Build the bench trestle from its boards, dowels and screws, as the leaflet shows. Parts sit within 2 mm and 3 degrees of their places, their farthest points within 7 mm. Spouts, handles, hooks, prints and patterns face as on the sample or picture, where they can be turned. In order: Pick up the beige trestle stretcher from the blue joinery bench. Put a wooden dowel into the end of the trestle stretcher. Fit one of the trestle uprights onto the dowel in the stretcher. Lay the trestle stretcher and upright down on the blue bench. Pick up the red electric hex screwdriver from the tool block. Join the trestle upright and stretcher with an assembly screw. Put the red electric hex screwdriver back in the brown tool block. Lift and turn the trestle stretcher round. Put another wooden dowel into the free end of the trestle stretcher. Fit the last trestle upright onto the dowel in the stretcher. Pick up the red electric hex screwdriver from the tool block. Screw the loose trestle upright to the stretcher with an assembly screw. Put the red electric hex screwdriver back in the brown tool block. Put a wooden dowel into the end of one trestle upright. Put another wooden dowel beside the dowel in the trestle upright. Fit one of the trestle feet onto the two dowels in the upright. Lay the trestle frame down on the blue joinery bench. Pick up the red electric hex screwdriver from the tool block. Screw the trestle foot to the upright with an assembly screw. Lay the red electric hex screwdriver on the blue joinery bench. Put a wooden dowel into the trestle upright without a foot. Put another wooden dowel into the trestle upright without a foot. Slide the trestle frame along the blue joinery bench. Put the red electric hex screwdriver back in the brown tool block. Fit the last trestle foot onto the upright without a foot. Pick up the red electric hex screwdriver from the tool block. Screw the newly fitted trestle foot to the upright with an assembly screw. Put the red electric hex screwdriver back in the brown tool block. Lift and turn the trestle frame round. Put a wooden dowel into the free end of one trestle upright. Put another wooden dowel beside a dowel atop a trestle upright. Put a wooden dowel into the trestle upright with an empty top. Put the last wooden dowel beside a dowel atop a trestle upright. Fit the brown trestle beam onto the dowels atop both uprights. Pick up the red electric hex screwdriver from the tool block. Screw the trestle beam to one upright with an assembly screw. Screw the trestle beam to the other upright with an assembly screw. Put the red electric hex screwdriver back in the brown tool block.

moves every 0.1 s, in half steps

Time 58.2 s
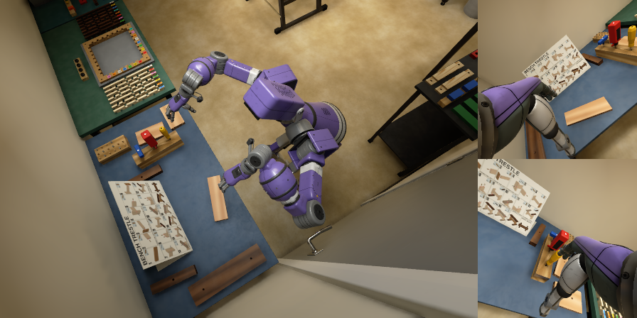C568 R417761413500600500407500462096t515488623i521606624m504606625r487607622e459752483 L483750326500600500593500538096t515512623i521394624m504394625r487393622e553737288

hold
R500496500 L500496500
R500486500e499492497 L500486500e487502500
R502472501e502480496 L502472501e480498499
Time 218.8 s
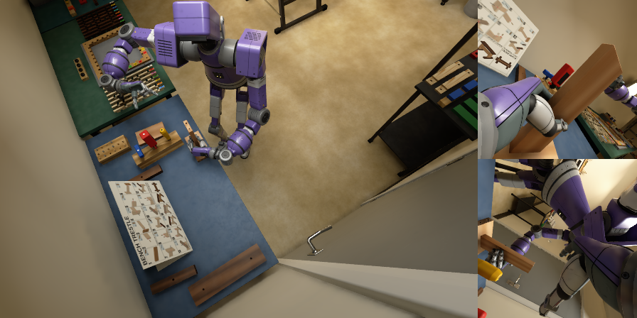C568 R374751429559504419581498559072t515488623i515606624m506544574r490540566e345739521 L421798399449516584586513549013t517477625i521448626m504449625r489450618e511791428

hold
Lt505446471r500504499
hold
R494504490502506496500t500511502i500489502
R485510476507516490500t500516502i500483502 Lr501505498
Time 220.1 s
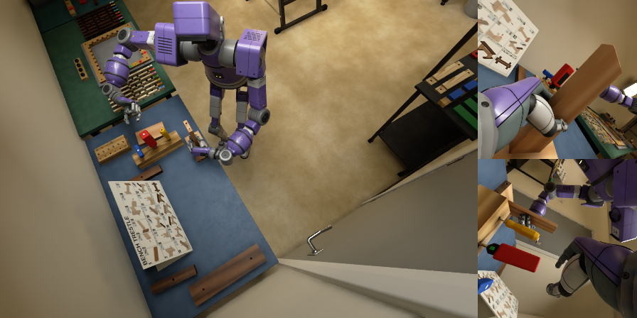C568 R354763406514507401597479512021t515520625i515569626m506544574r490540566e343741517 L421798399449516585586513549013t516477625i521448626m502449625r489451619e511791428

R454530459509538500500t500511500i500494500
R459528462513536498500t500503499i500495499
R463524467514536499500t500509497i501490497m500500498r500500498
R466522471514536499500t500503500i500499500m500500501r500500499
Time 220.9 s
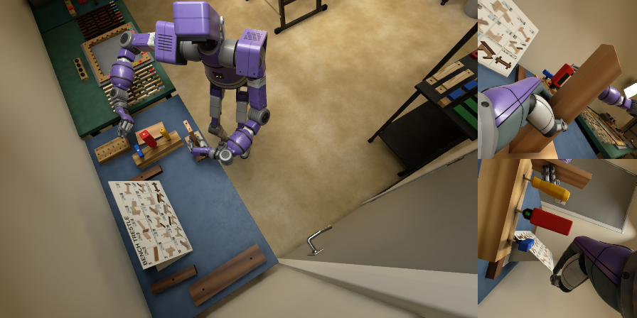C568 R336774393462525411588479457000t516537622i517554623m506543572r490540564e344745515 L421798399449516584586513549013t516477625i521448626m502449625r489451619e511791428

R479518480511538497500i498509503m500500502
R480518483511538497500
R480516483512536495500
R479516484515534492500 Lt503446471m503512493
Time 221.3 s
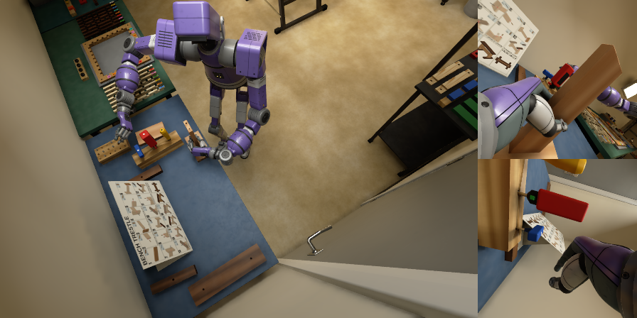C568 R331778389441533427572481433006t515531624i515562626m506543574r490540566e345752513 L421798399449516584586513549013t516477625i521448626m502449625r489451619e511791428

R481514485519530490500
R480514487524526485500
R480514487525522482500
R481514490525520482500
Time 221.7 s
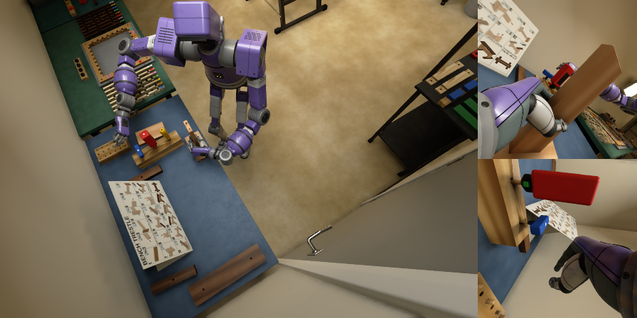C568 R326782387432550446556487418007t515531624i515562626m506543574r490540566e341746505 L421798399449516584586513549013t516477625i521448626m502450625r489451619e511791428

R480514494525520482500
R481512497526520480500
R480512499525520479500
R479510500525520479500
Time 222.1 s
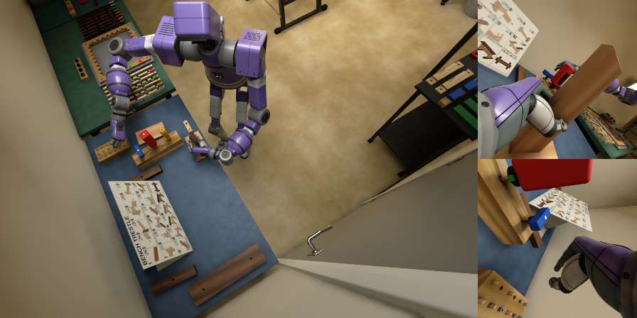C568 R322786387434568467541496409007t515531624i515562626m506543574r490540566e336738497 L421798399449516584586513549013t516477625i521448626m502450625r489451619e511791428

R481512501525518475500
R482512504524514472500
R480514508522508471500
R478514511519500469500 Lt502446471i496536477m503513492
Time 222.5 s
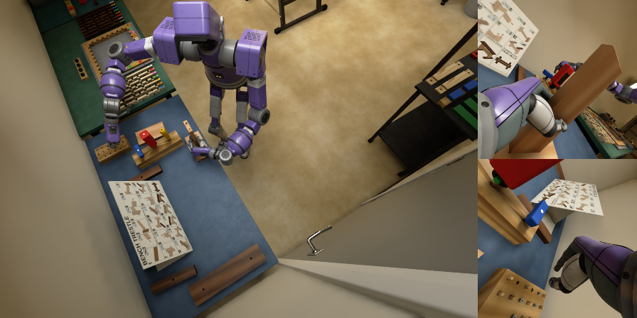C568 R318789389446583487532506405007t515531624i515562626m506543574r490540566e336740491 L421798399449516584586513549013t516477625i521448626m502450625r489451619e511791428

R478516516516494466500
R477516517514490465500 Lm502512493r500505497
R476514519512488465500 Lm499508495
R475514521512488465500 Lm498506496
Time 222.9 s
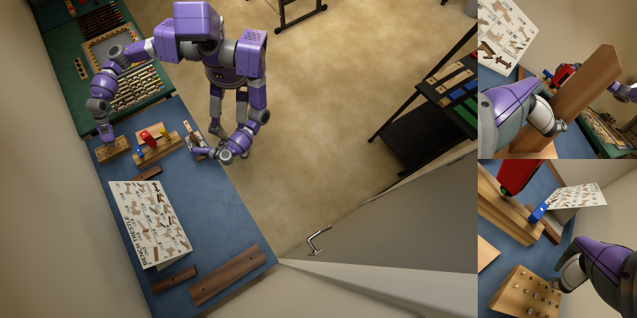C568 R314793393469595494540507408007t515531624i515562626m506543574r490540566e336741488 L421798399449516584586512549013t516477625i521448626m507449625r488451619e511791428

R475516525510488464500
R476516528510488464500 Lm500510495r501506497
R480522525507488470500
R484530517505492478500
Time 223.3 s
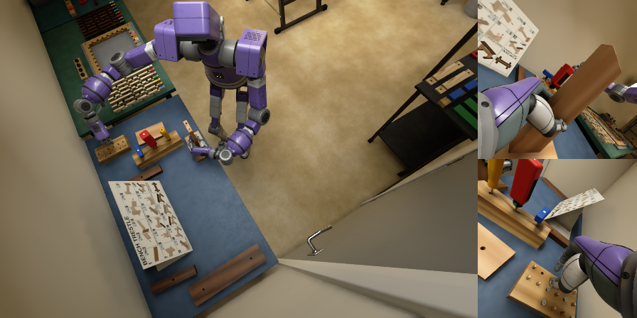C568 R310797399495600498549501413007t515531624i515562626m506543574r490540566e337746480 L421798399449516584586512549013t515476624i521448626m504449625r487451619e511791428

R490528510504496488500
R495516504
hold
hold
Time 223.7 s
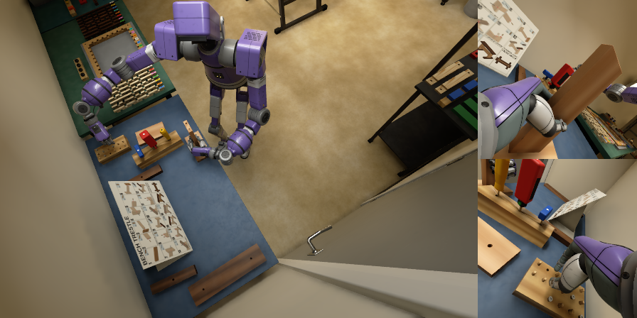C568 R309800400500600500551500414007t515531624i515562626m506543574r490540566e338748477 L421798399449516584586512549013t515476624i521448626m504449625r487451619e511791428

R500500500500500500500
hold
R500510500
R504526502
R504538502
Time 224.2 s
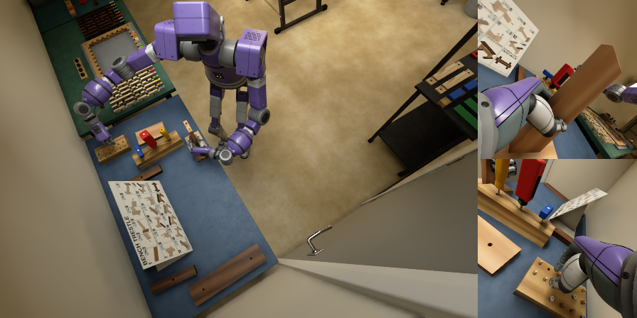C568 R309803400500600500551500414007t515531624i515562626m506543574r490540566e339749477 L421798399449516584586512549013t515476624i521448626m504449625r487451619e511791428

R504538502
R502534501
R502528501
R502520501
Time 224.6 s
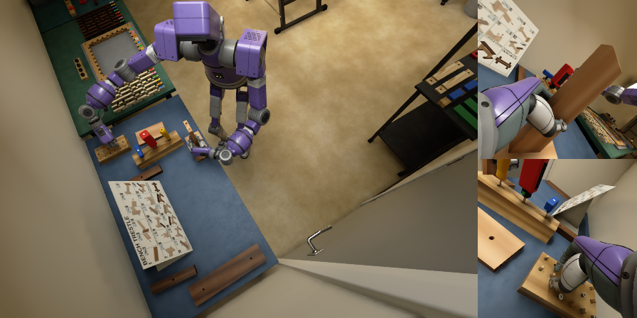C568 R310810401500600500551500414007t515531624i515562626m506543574r490540566e340752476 L421798399449516584586512549013t515476624i521448626m504449625r487451619e511791428

R500508500
hold
Li496537477r502507497
Rt500504501i501495500
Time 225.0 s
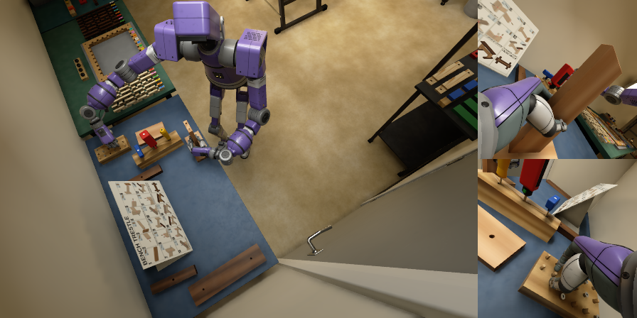C568 R310811401500600500551500414007t515531624i515562626m506543574r490540566e340752476 L421798399449516584586512549013t515476624i521448626m504449625r488451619e511791428

hold
Rt499504500i500496500
Rt500503499i500496499
Rt500502500i500499500
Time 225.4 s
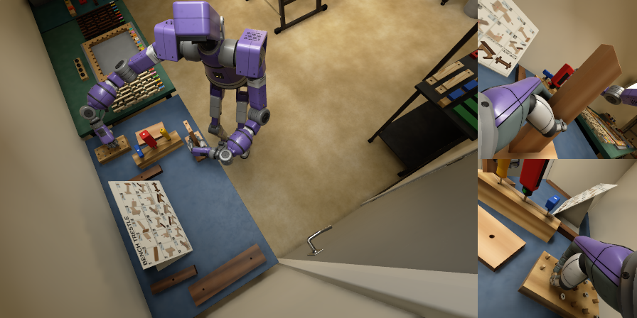C568 R310811401500600500551500414000t515535624i516557626m506543574r490540566e340752476 L421798399449516584586513549013t515476624i521448626m504449625r488451619e511791428

hold
hold
hold
hold
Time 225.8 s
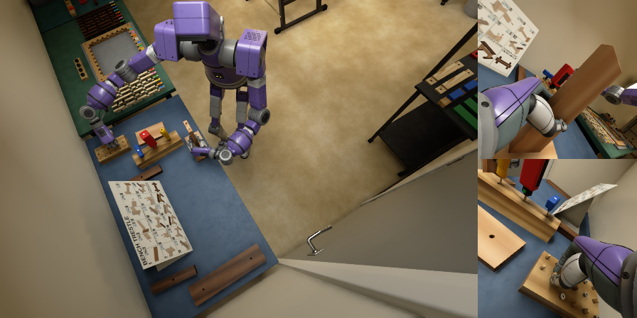C568 R310811401500600500551500414000t515536625i516558626m506543574r490540566e340752476 L421798399449516584586513549013t515476624i521448626m504449625r488451619e511791428

Rt500501499
Ri500499499
hold
Rt500501500
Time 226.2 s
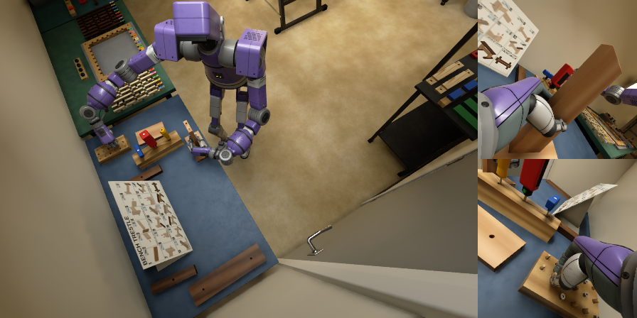C568 R310811401500600500551500414000t515536624i516557625m506543574r490540566e340752476 L421798399449516584586513549013t515476624i521448626m504449625r488451619e511791428

hold
Rt500503499i500497499
R500496500t501507498i501493498m500500497r500500497
R500486500
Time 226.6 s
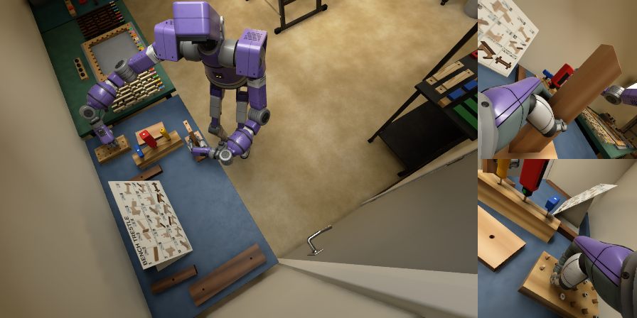C568 R310811401500600500551500414000t515537624i516557625m506544573r490540565e340752476 L421798399449516584586513549013t515476624i521448626m504449625r488451619e511791428

R500476500m500500497r500500497
R500474500t500506498m500500497r500500497
R501466498m500500497
R501454498m500500497r500500497
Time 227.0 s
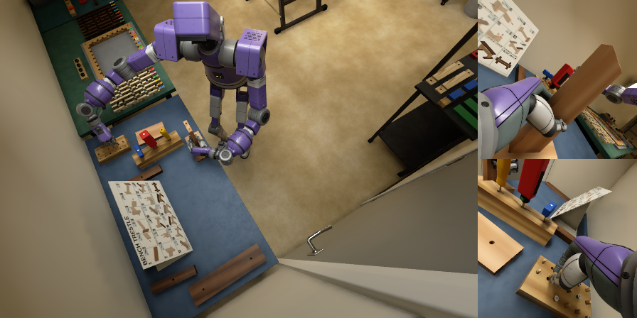C568 R310804401500600500551500414000t515537624i516556625m506544569r490540561e339750477 L421798399449516584586513549013t515476624i521448626m504449625r488451619e511791428

R514436499500496500500
R536422501501490498500m500500497r500501497
R556414500501484498500
R567412502500482500500
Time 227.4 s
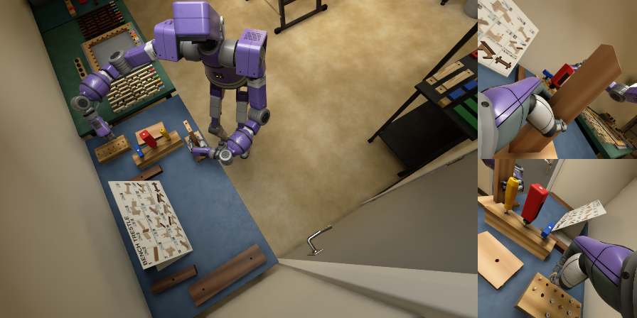C568 R319787401500600500558500418000t515537624i516556625m507544566r490541558e337744482 L421798399449516585586513549013t515476624i521448626m504449625r488451619e511791428

R572418500500480500500m500501498r500501499
R577424500501478498500
R584426499501478498500 Lt502447472r501508496
R589432499501476498500e496482498
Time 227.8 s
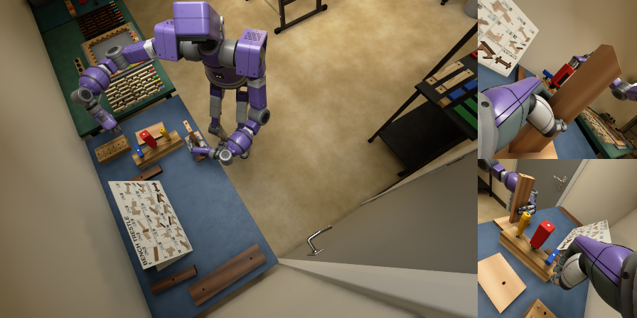C568 R336770401499600500570501429000t515537624i516556625m507545565r490542557e335738485 L421798399449516585586513549013t515477624i521448626m504449625r488451619e511791428

R593438500499474497500
R595446501499474497500
R599454501501474498500
R604458501501472498500
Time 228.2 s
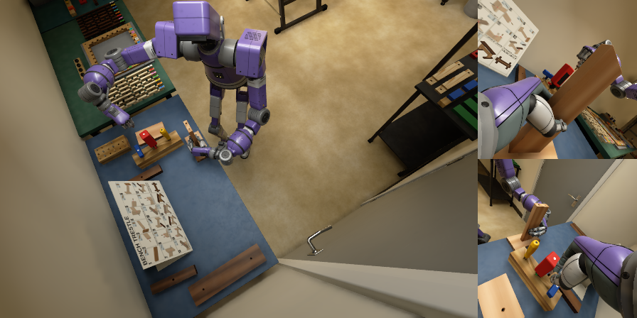C568 R357759401500600500583500444000t515537624i516556625m507545564r490542557e335738481 L421798399449516585586513549013t515477624i521448626m504449625r488451619e511791428

R605462499501472498500
R604466501500472500500
R608470501500470500500
R606474500501470498500
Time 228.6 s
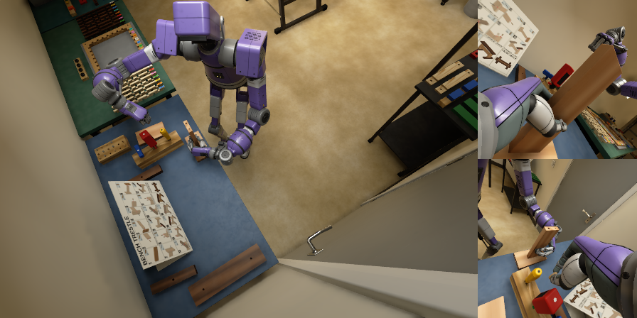C568 R380752401499600500593501463000t515537624i516556625m507545564r490542557e338741468 L421798399449516585586513549013t515477624i521448626m504449625r488451619e511791428

R609474499501470498500
R609476499499472497500
R608480501499472497500
R610482502501470498500
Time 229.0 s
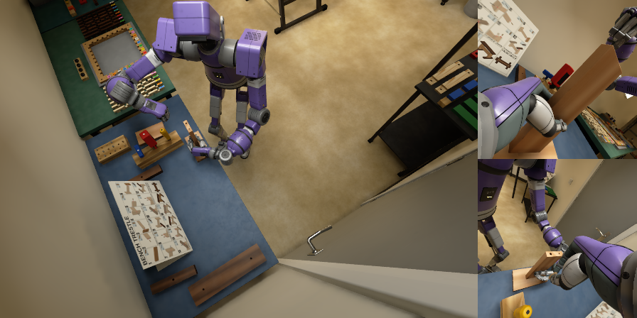C568 R401747401500600500598500481000t515537624i516556625m507545564r490542557e344744451 L421798399449516585586513549013t515477624i521448626m504449625r488451619e511791428

R604486501500472500500
R598492500500474500500
R572508500501480498500
R536528501
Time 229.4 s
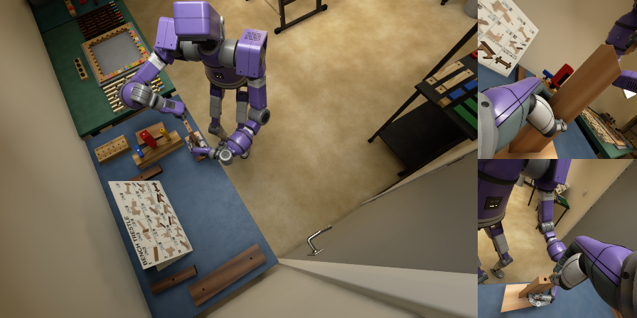C568 R422747401499600501600501501000t515537624i516556625m507545564r490542557e355744435 L421798399449516585586513549013t515477624i521448626m504449625r488451619e511791428

R507530499499498497500
R498516499 Lr501509495
hold
hold
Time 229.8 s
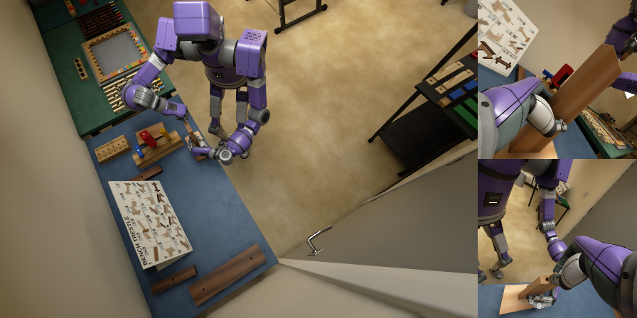C568 R422750401500600500600500501000t515537624i516556625m507545564r490542557e355747437 L421798399449516585586513549013t515477624i521448626m504449625r487451619e511791428

R500500500 Lm501509496r503510495
R500506500t502506498
R501516498
R501520498 Lm500508496r501508495
